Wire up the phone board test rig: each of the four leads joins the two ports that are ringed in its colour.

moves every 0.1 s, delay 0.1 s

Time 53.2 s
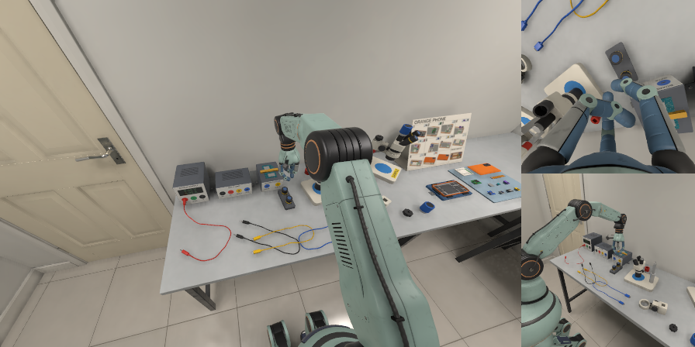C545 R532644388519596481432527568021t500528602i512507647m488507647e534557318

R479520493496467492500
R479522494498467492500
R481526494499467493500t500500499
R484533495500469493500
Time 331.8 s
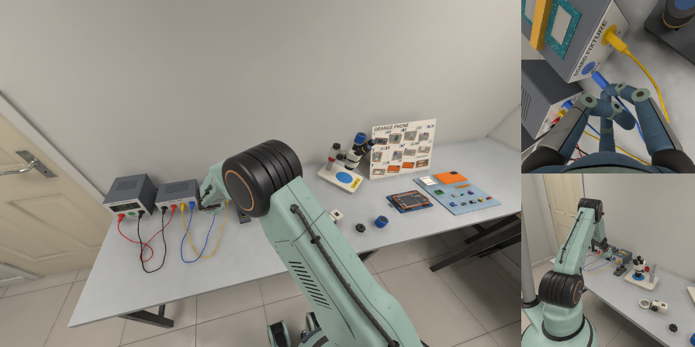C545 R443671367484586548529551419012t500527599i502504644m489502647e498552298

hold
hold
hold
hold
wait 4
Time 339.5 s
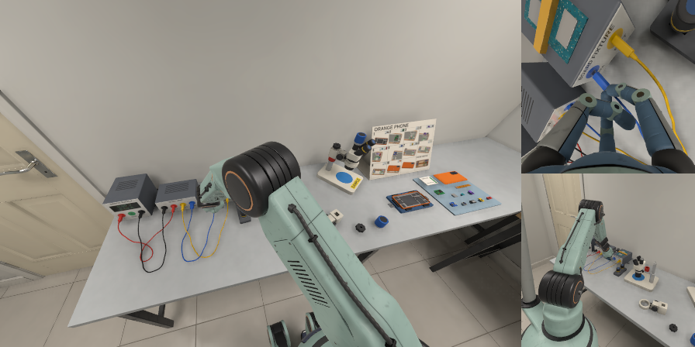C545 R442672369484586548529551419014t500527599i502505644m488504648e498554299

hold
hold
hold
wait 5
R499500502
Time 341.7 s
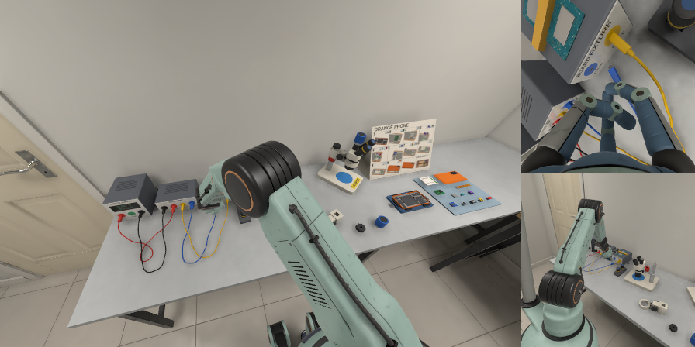C545 R442672368484586548529551419012t500528599i504502644m491505647e498553298

Rt500499499i505504502
Rt500499499i505503501m498502499
Rt500499499i505503501
Rt500500499
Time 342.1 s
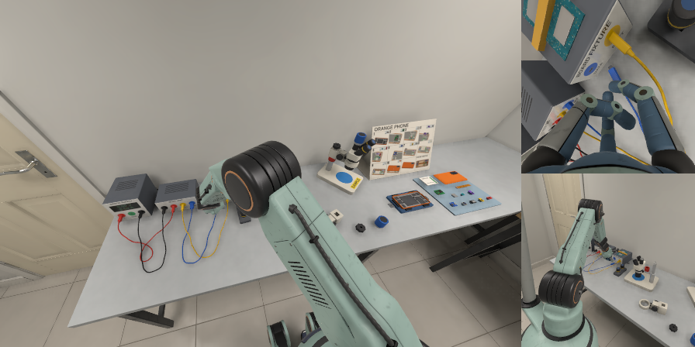C545 R442672368484586548529551419017t500527599i509505646m489506647e498553298

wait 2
Rt500500501
hold
Rt500501502
Rt500501501
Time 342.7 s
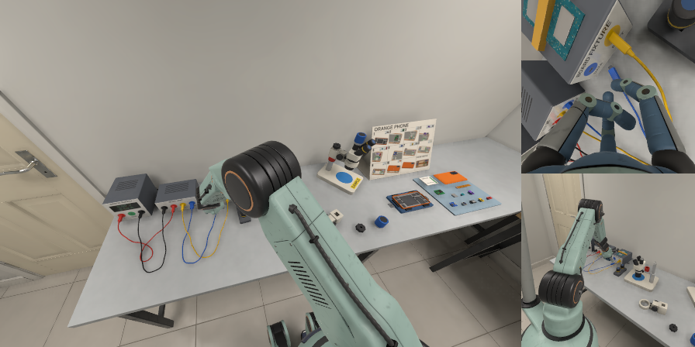C545 R442672368484586548529551419020t500527599i512507647m489507646e498553298

Rt500500498
Rt500499499
Rt500499499
R501493493498500500500t500499499
R503483484495500499500
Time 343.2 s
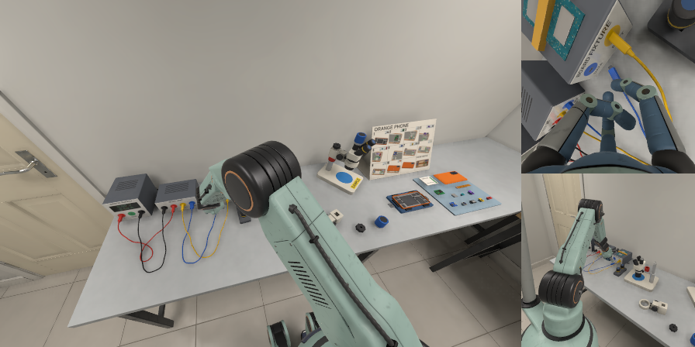C545 R442672368484586548529551419020t500527599i512507647m489507646e498553298

R505477479494500499500t500501500
R505477478494500498500t500501501
R503484485495500499500t500501502
R501494494t500500502
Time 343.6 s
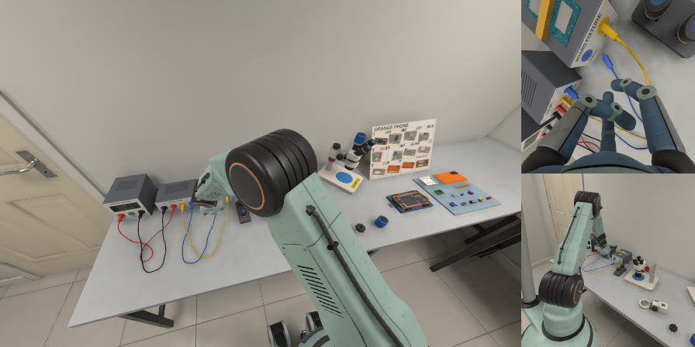C545 R444662359486590541530543415020t500527598i512507647m489507646e501545294

Rt500500501
Rt500499498
R500501500t500499499
R498510504500508499500t500499498
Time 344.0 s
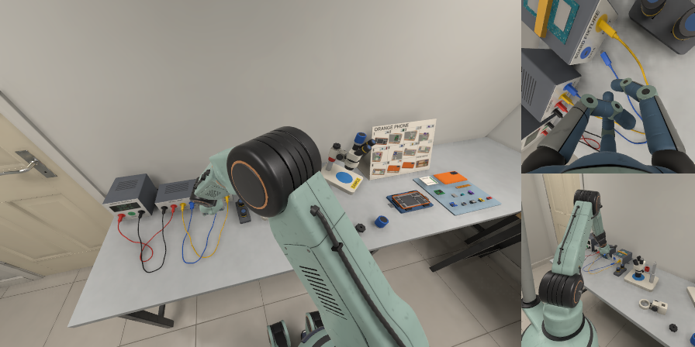C545 R445662358485591540530542414020t500527599i512507647m489507646e502543293

R495524509500520499500t500500499
R493533513501526499500
R493534514501527499500t500501501
R495523509501519500500
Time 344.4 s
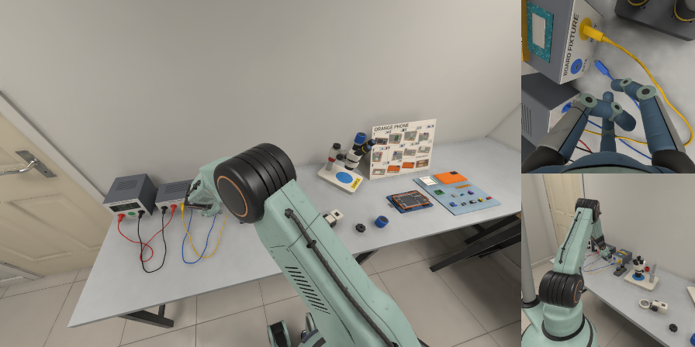C545 R443672362499591542505542409020t500527597i512507647m489507646e495553296

R498510503500509500500t500501502
Rt500500502
Rt500500501
Rt500499499
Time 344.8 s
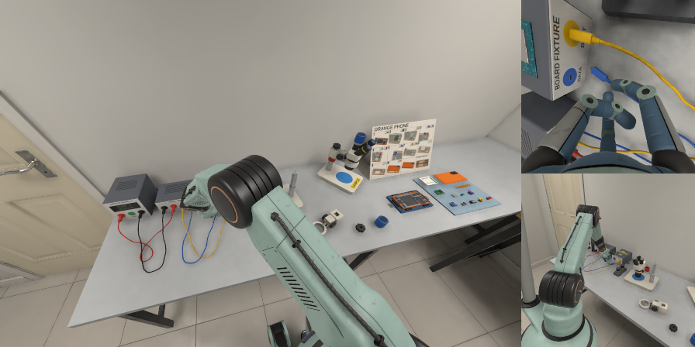C545 R442676364504591542493542410020t500528600i512507647m489507646e491560298

R499501502
R499502504
R500503505t500500499
R500503505500499501500
R500502505
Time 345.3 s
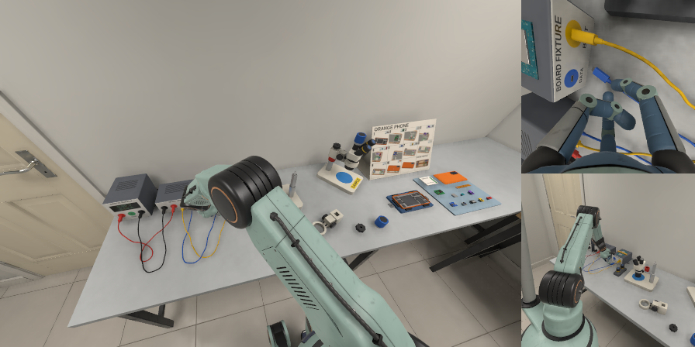C545 R442677365504591542493542410020t500527598i512507647m489507646e491561298

R500502505t500500501
R500503505
R500503505501500500500t500501502
R500503503
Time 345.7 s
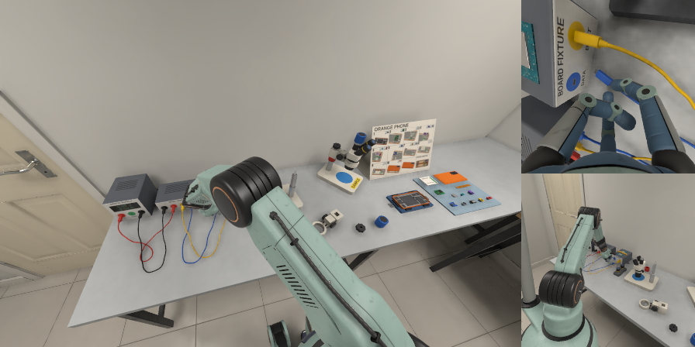C545 R442678367503591542493542410020t500527599i512507647m489507646e491563300

R500504501t500500499
R500505500t500499499
R500504501t500499499
R500504501t500500499
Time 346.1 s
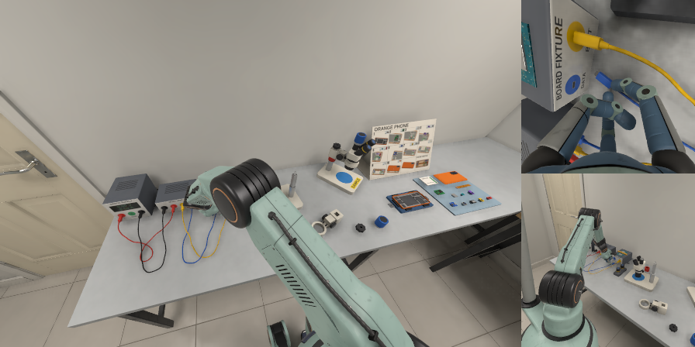C545 R442680368503590543493543410020t500528599i512507647m489507646e490564300

R500504500
R500504500t500501500
R500504500t500500501
R500503500t500500502
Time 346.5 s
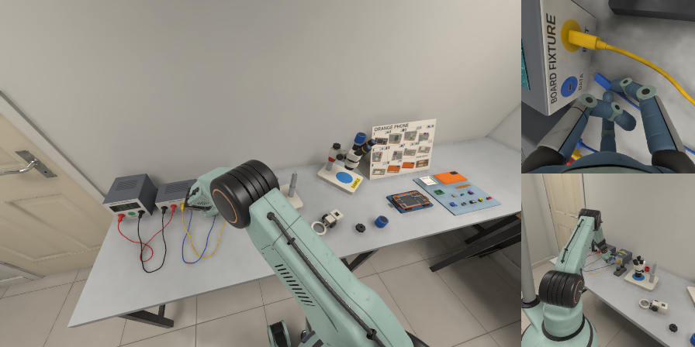C545 R442682368503590543493543410020t500527598i512507647m489507646e490565301

R500500500t500500502m500500501
Rt500500501i500502501m499501501
Rt500499498i501503501
Rt500499499
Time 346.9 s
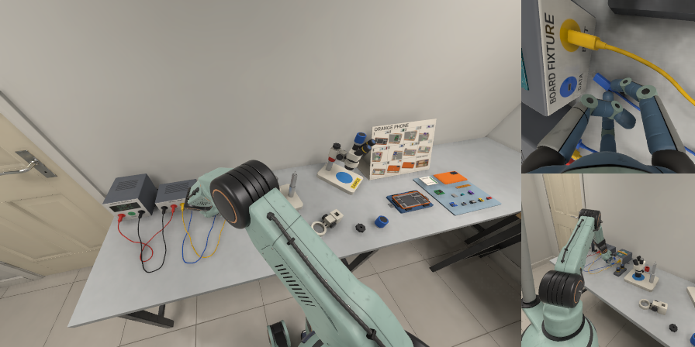C545 R442682368503590543493543410020t500527600i512507647m488507647e490565301

Rt500499498
Rt500500499
Ri494497498m505497499
hold
Rt500501501
Rt500501502
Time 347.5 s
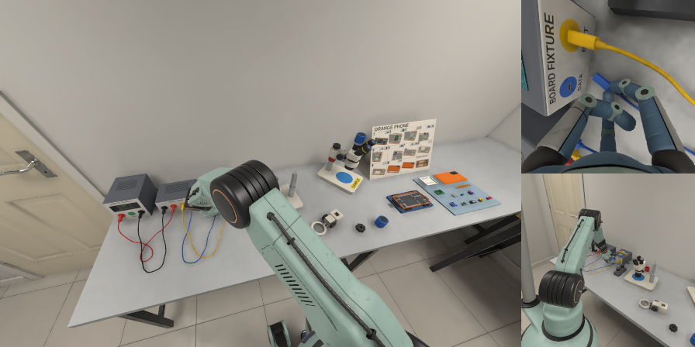C545 R442682368503590543493543410016t500527598i508505646m491505646e490566301

Rt500501502i497500499
Rt500500501i497500499m502500499
Rt500499498i497499499
Rt500499499
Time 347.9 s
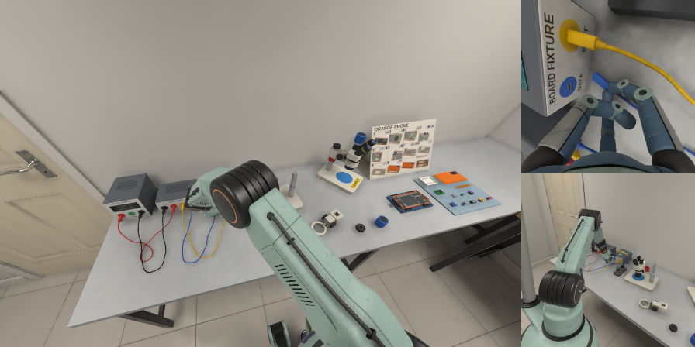C545 R442682368503590543493543410015t500528600i507504645m491504646e490566301

Rt500499499i498499500
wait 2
R500500501i494497496m508497496
Rt500501501i492495495
Ri492495495m509497496
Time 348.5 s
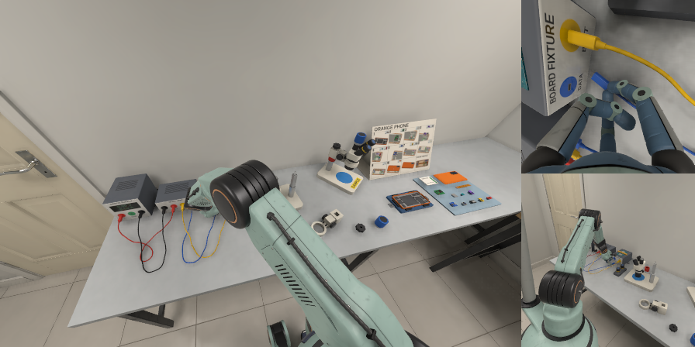C545 R442682368503590543493543410013t500527598i507504646m492504646e490565301

Rt500501502i491496495m509498496
Rt500500501i490498495m510500495
Rt500499499i489500495m511501495
hold
